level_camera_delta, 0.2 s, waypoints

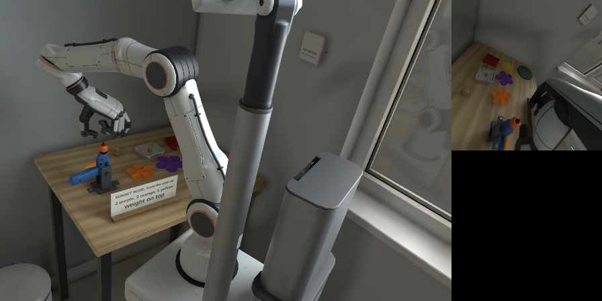R -297 656 1088, -1 100 -2, 96 2 27, 26, tips 23 34 154, 23 100 156, 9 62 105, -14 57 94, -30 56 85. Base. Camera 859, 8 50 86, 99 -16 0

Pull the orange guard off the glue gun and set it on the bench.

R496504497503500498501t500499500i500500500m500500500l500500500 B500500500
